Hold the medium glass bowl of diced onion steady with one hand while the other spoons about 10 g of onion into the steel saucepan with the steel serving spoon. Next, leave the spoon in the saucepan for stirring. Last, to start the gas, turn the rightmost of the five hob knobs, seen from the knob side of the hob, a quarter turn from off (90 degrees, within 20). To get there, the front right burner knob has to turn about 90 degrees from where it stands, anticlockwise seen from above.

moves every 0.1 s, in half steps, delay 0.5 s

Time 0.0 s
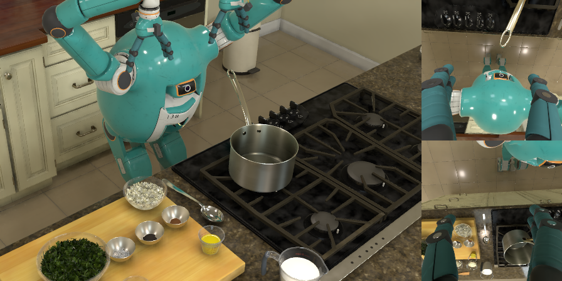C535 R462709660501600500574500567126t500425646i512574647m488574647e395685665 L522706706500600500425500434126t500575645i512426647m488426647e570684751

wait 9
Rt500501500i500499500m500499500
R501500496t500509500i500491500m500491500
R502502491t500512500i500488500m500488500
R500502493t500511500i500489500m500489500
Rt500508499i500490499m500490499
Rt500507500i500489500m500489500
Rt500506500i500489500m500489500
Rt500506500i500488500m500488500
Rt500507500i500489497m500489497
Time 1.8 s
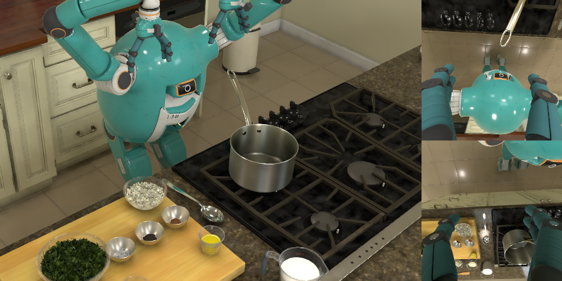C535 R462710659501600500574500567117t500433646i512566647m488566647e395685665 L522706706500600500425500434126t500575645i512426647m488426647e570684751

Rt500507500i500489493m500489493
Rt500508500i500488487m500488487
R498500496t500509498i500488486m500488486
R494500491500502497500t500509494i500489490m500489490
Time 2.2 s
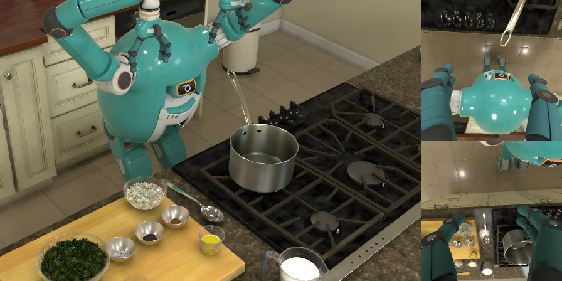C535 R462710659501600500574500567092t500443646i512552647m488552647e395685665 L522706706500600500425500434126t500575645i512426647m488426647e570684751

R492500487501506496500t500509491i500489495m500489495
R490500480502506494500t500510488i500490499m500490499e484510498
R486500475503508492500t500511489i500495500m500495500e480512500
R484502471503508490500t500510492i500495500m500495500e476516495
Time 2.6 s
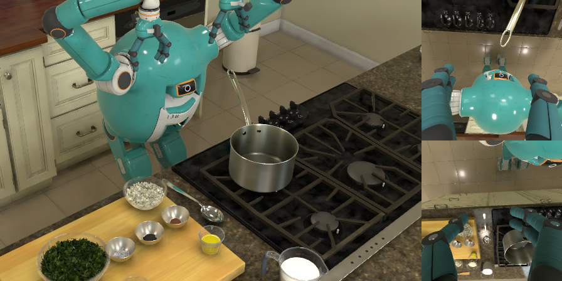C535 R462710659501600500574500567068t500451646i512536638m488536638e395685665 L522706706500600500425500434126t500575645i512426647m488426647e570684751

R482504467503510490500t500508496i500495500m500495500e474520491
R478506462503510490500t500506499i500496500m500496500e474524491
R478510459504510488500t500505500e474528488
R478512456507512488500e473530485
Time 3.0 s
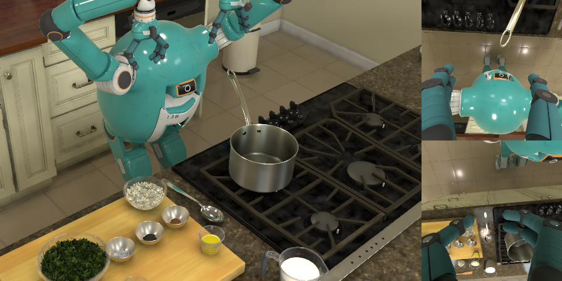C535 R460710655505600501576496565043t500464635i512524631m488524631e393687664 L522706706500600500425500434126t500575645i512426647m488426647e570684751

R478516452507512488500t500507498i500496498m500496498e475532484
R479522450507510488500t500505500i500499500m500499500e475536479
R482526450508510489500t500503499i500497499m500497499e478540476
R488532449508508489500t500499501i500502501m500502501e483540473
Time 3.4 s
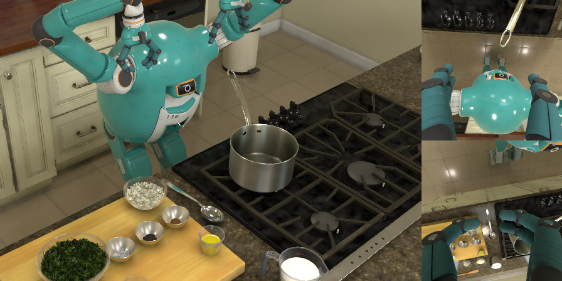C535 R456711648513599503580488559029t500473629i512519631m488519631e388691663 L523706706500600500425500434126t500575645i512426647m488426647e570684751

R492538450510506490500t500501500e487542471
R498540452510506490500e492542470
R504546454510504493500i500501500m500501500e499544467
R512550457510502493500e506542462
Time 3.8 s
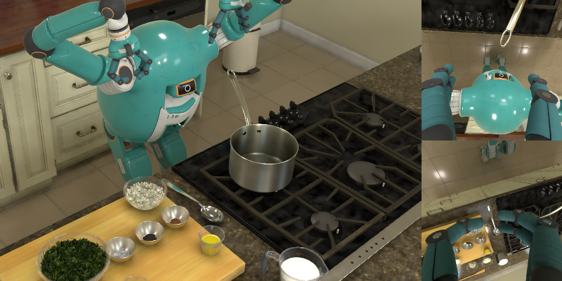C535 R451715637524597507583476551021t500480629i512517630m488517630e382699659 L522706706500600500425500434126t500575645i512426647m488426647e570684751

R520550460511500495500e511540461
R529552464508496499500e520534460
R535556469507494500500e525532459
R542550474506494502500e531528461
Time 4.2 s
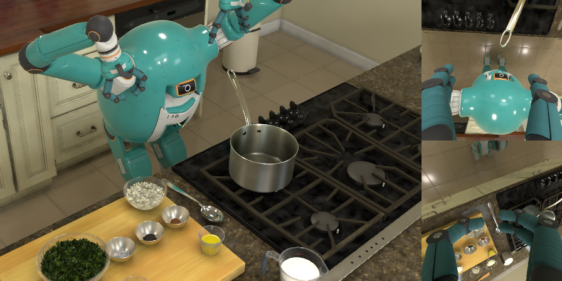C535 R451723626532594514583465544021t500480629i512518631m488518631e379708652 L522706706500600500425500434126t500575645i512426647m488426647e570684751

R545550479505494504500e538520461
R549548484501492506500e540512465
R550544489500490507500e542506469
R550540492498490509500e542500474
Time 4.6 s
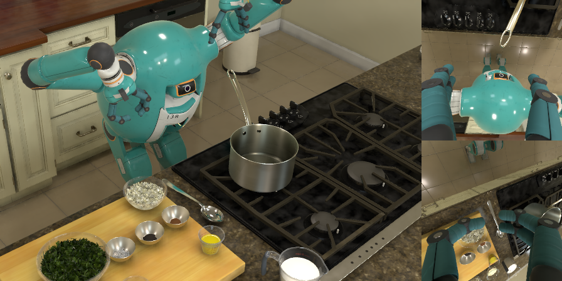C535 R455733619534592521581460542021t500481629i512519630m488519630e381717643 L522706706500600500425500434126t500575645i512426647m488426647e570684751

R549536494496490509500e546496474
R545534496495490511500e545492479
R541530498493490512500e545488483
R538524498491490513500e544482488
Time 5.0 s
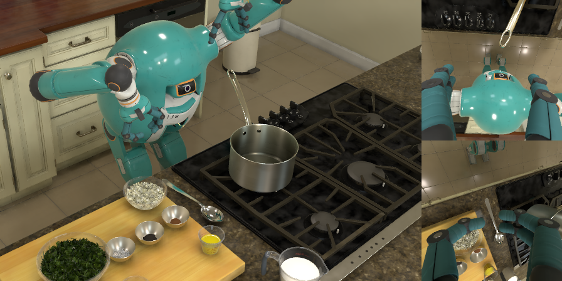C535 R465744614530592526580461546021t500481629i512519630m488519630e389722635 L522706706500600500425500434126t500575645i512426647m488426647e570684751

R534520498488490513500e541478491
R530516497487492511500e536478494
R525512496487494511500e534476498
R521510495489494512500e533476499
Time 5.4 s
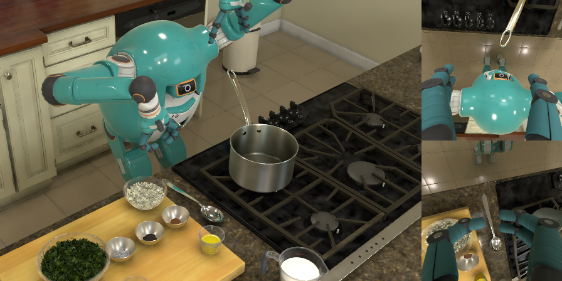C535 R476753612520595525579469554021t500481629i512519630m488519630e399721629 L522706706500600500425500434126t500575645i512426647m488426647e570684751

R518504493487494511500e529476501
R512504494487496511500e525476503
R509502494489496509500e521478505
R509500494491496506500e516482505
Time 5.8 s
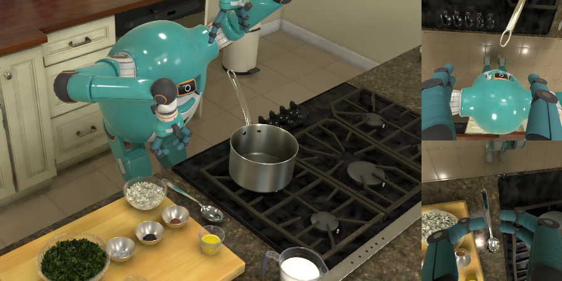C535 R483757612509598518577482561021t500481629i512519630m488519630e408716627 L522706706500600500425500434126t500575645i512426647m488426647e570684751

R505500494492498507500e515486503
R504498495494498505500e512486504
R502500497495498504500
hold
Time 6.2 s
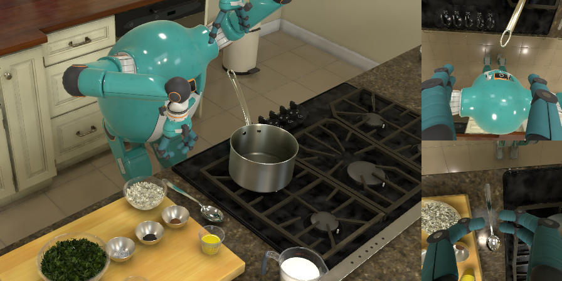C535 R486758610500600509576494565021t500481629i512519630m488519630e415711627 L522706706500600500425500434126t500575645i512426647m488426647e570684751

hold
R507532490 Lt500498500i500502500m500502500
R516564482 Lt500490500i500510500m500510500
R516572482 Lt500488500i500512500m500512500
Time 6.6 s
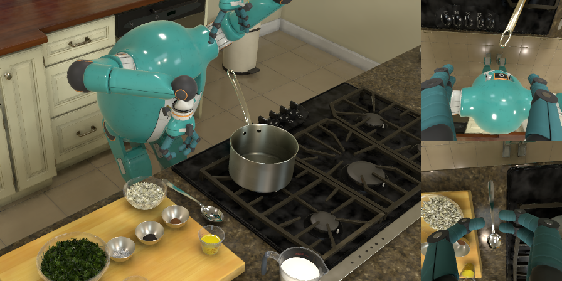C535 R487758609496600504575501566021t500481629i512519630m488519630e419708628 L522706706500600500425500434126t500575645i512426647m488426647e570684751

R513566485e516512492 Lt500489500i500511500m500511500
R511560488498500499500 Lt500492500i500511500m500511500
R510554490 Lt500493500i500509500m500509500
R506550492 Lt500494500i500504500m500504500
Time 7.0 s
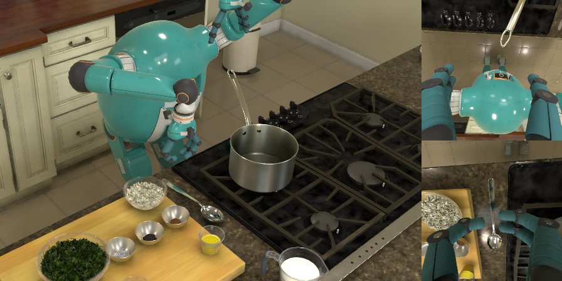C535 R488761608495600503574501567021t500481629i512519630m488519630e420708627 L522706706500600500425500434126t500575646i512426647m488426647e570684751

R505542494 Li500499500m500499500
R502526497 Lt500496501i500507500m500507500
Lt500502500i500503500m500503500
Lt500499500i500500499m500500499
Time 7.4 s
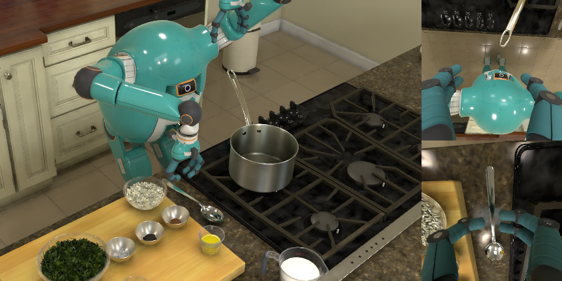C535 R492777604495600503574502567021t500481629i512519630m488519630e423712625 L522706706500600500425500434102t500561646i512442647m488442647e570684751

Lt500485499i500510500m500510500
R500500500498500499500 Lt500498499i500499500m500499500
R498502503489500492500 Lt500492500i500507501m500507501
R497506508479500482500 Lt500507500i500495500m500495500
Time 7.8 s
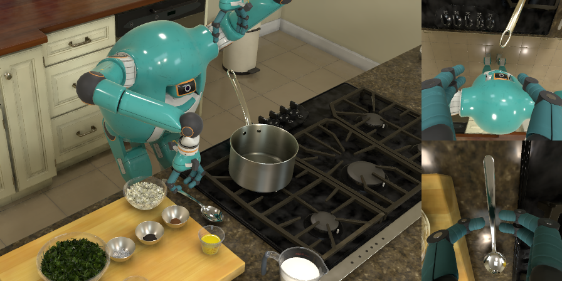C535 R493785603495600503575502567021t500481629i512519630m488519630e425715624 L522706706500600500425500434091t500555646i512447647m488447647e570684751

R496508509480500480500
R498508506483500485500
R500508503
R500510500
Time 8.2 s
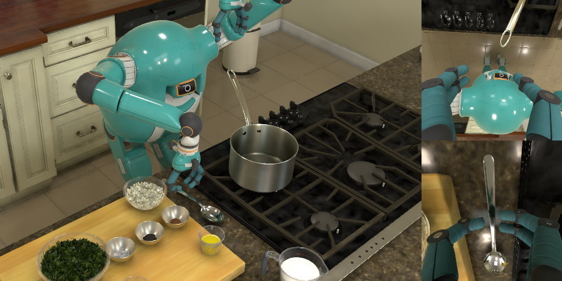C535 R493785603496600502575502567021t500481629i512519630m488519630e425715624 L522706706500600500425500434078t500547646i512452647m488452647e570684751

R498512499
R500512500
R500510500
R500510500
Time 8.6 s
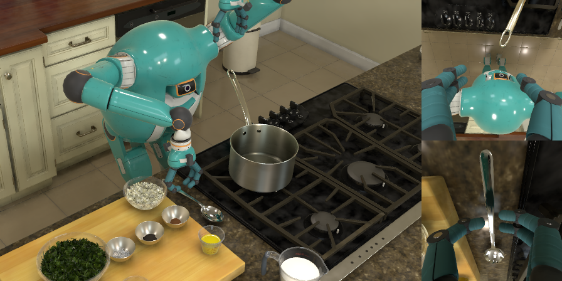C535 R492786604508599488575503566021t500481629i512519630m488519630e416715625 L522706706500600500425500434088t500553646i512448647m488448647e570684751

R500510500
R500510500
R500510500
R500512500
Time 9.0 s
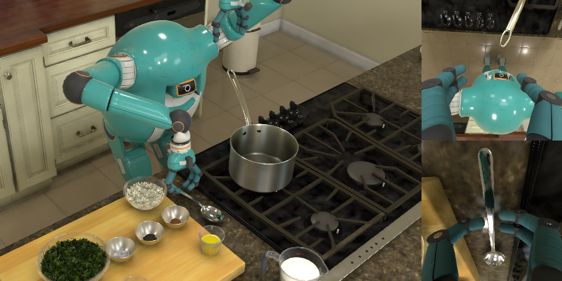C535 R492789604508599487575503566021t500481629i512519630m488519630e415716625 L522706706500600500425500434090t500554646i512447647m488447647e570684751

R500512500
R500498500
Ri500501502
hold
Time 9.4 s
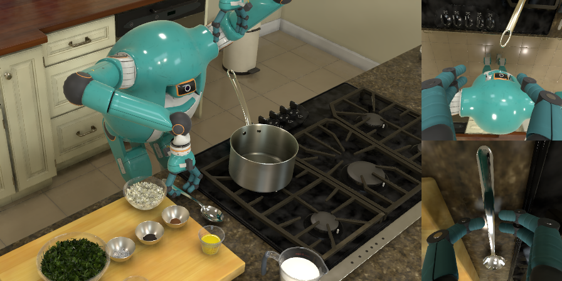C535 R492791604508599487575503566021t500481629i512519630m488519630e416716625 L522706706500600500425500434090t500554646i512447647m488447647e570684751

hold
hold
hold
R497502498t500504500i500496500m500496500
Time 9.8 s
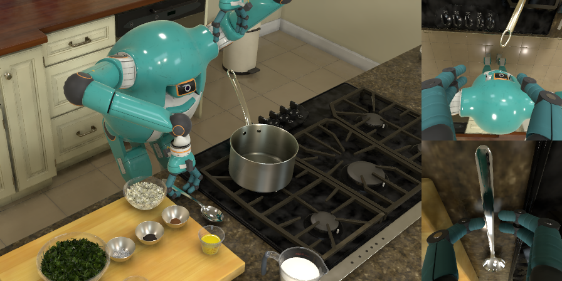C535 R492792604508599487575503566021t500481629i512518630m488519630e416717625 L522706706500600500425500434090t500554646i512447647m488447647e570684751

R495502496t500505500i500495500m500495500
Ri500495500
R498500499t500503500i500495500m500495500
Rt500503500i500495500m500495500
Rt500498500i500501500m500495500
R500498500t500500499i500499499m500499499
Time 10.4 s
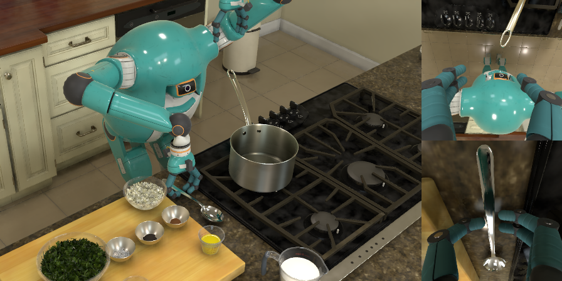C535 R492792603508599487575503566020t500481629i512518631m488518630e416717625 L522706706500600500425500434090t500554646i512447647m488447647e570684751

Rt500504497i500496498m500497498
R500498500t500509494i500493496m500495496
R500496500t500510494i500492496m500494496
Rt500508496m500494497
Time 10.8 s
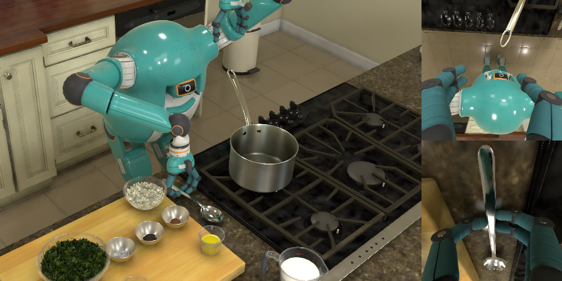C535 R492792603508599487575503566010t500485630i512513631m488512631e415717625 L522706706500600500425500434090t500554646i512447647m488447647e570684751

R500498500t500505499i500495499m500497500
R500498500t500502500i500498500m500499501
Rt500501500i500499500m500501501
hold
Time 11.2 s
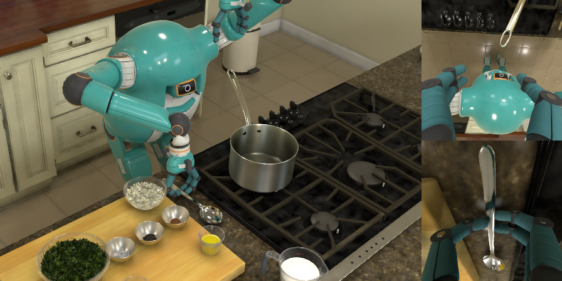C535 R492791603508599487575503566007t500487627i512511629m488510629e415717625 L522706706500600500425500434090t500554646i512447647m488447647e570684751

hold
R500496500m500499499 Lt500490500i500508500m500508500
R502492501 Lt500486500i500511500m500511500
R503486502 Li500511500m500511500
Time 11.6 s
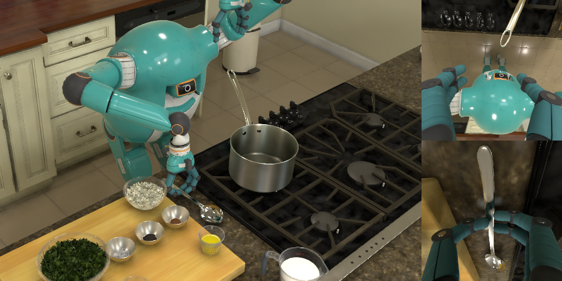C535 R492791603508599487575503566006t500487629i512511630m488510630e415717625 L522706706500600500425500434090t500554646i512447647m488447647e570684751

R505480504m500499500 Li500512500m500512500
R508468506 Li500512500m500512500
R508456506 L496502495499498502500t500498500i500512500m500512500
R498444503500498500500 L478510466492492504500t500493500i500512500m500512500
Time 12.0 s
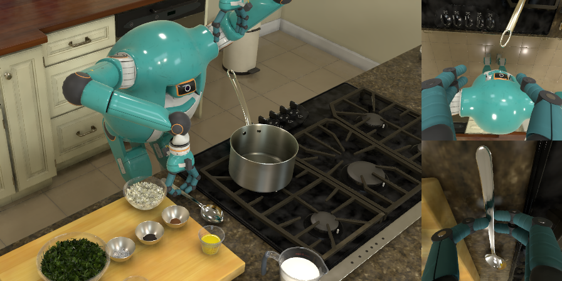C535 R492790603508599487575503566007t500487629i512511630m488511630e415717625 L522706706500600500425500434088t500553646i512448647m488448647e570684751

R484436498498494503500t500504498i500497499m500498499 L457520434484484505500t500488500i500512500m500512500
R469434492497490508500m500497499 L446524418481480506500t500488500i500506500m500506500
R455438490497486510500t500505497 L447524417481478509500t500488500i500506500m500506500
R445442487497482515500t500505497i500496499m500497499 L449524418481478509500t500491497i500508498m500508498e472498467
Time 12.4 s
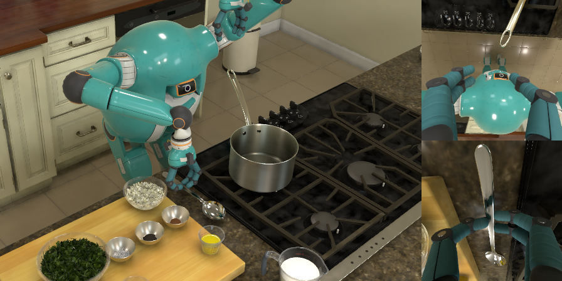C535 R493785604508599487575503566007t500486629i512511630m488510630e415715625 L522706706500600500425499434059t500541646i512464647m488464647e570684751

R438446487496478519500t500505497i500495499m500497499 L447526419480480507500t500496500i500502500m500502500e469496468
R429448485496476519500t500505497m500497499 L446524418480480507500t500498500e468498466
R421450482495474521500t500506497i500494498m500497499 L447524417478480509500
R420452481493472522500t500507496i500493498m500497499 L446526418478480509500i500499500m500499500
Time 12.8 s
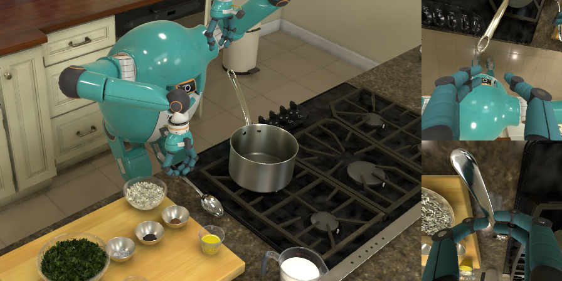C535 R488771604505599486571506570006t500487629i512511630m488509630e412713627 L513710692496599489434489426037t500529646i512475647m488475647e566684745

R423452480493472522500t500508495i500492497m500497499 L447526419480478507500e464512458
R428456480493472522500t500509495 L449530421480478507500e465520452
R432458478493472522500t500509494i500491496m500497499 L448536422479480509500e465520457
R440462473495472521500t500510493 L451542425478480509500e463516463
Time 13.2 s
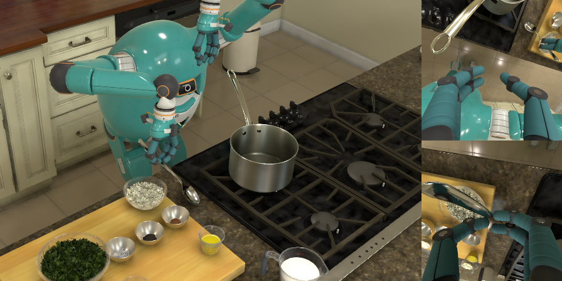C535 R473759601495598483556517581003t500488629i512510630m488506629e405711630 L501715673493596474447475419028t500523646i512479647m488479647e559684737

R447470471493472520500 L452548427479478509500
R455474467493472520500t500511492i500492498m500498499 L453552429477478508500
R459478465492472521500 L454558431478478506500
R460480463490470520500t500508495i500494499m500501501 L455560432480480507500
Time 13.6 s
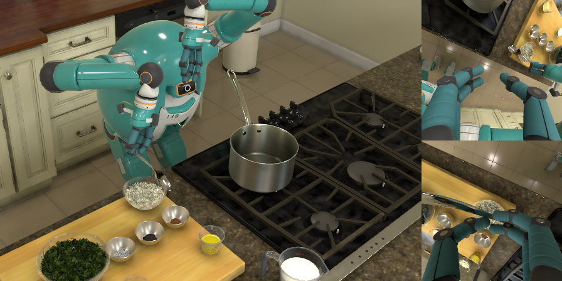C535 R456749596484596476534528590000t500489630i512509630m488503628e398712633 L490722656493591459462460416028t500523646i512478647m488478647e551686727

R463482463491470518500t500505496i500496500m500503502 L456560431479480509500
R465484467493472520500t500504497i500497501m500504503 L458560432479480509500
R466484468493472520500 L460558433481480509500
R467486471492472521500 L466556438485484507500
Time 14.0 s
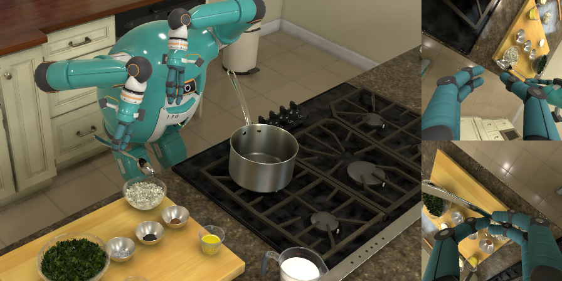C535 R444742589476591467509536593000t500489631i512508629m488501627e393714635 L479733639495583445479445419028t500523646i512478647m488478647e541690719

R466488475491474523500t500505496i500495498m500500499 L474556441488488503500
R469492482491476523500 L483552445490490503500
R472496487492478521500 L491550449493494502500
R485498494494486515500t500506495i500493497m500499500 L498548452
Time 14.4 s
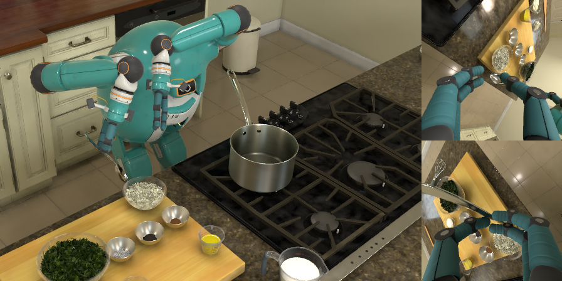C535 R436738581471585456483540590000t500489631i512509630m488503629e390716636 L470746624500574433494433426028t500523646i512478647m488478647e529696712

R496498499498496506500 L501544458497500500500
Rt500507494m500498499 L502526477
Rt500509494i500491496m500497499
hold
